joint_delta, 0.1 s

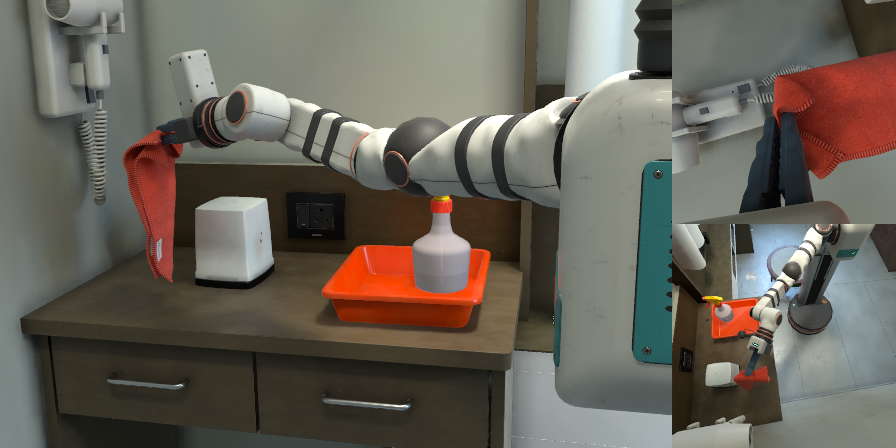R joints 71 41 25 -150 23 68, 678 -563 1056, 84 -49 -21, -23 3 -97, 4. Torso joints 687. Camera 130 547 1204, 25 -94 -23, -97 -25 -3

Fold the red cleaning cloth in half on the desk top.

R499500501501498500496
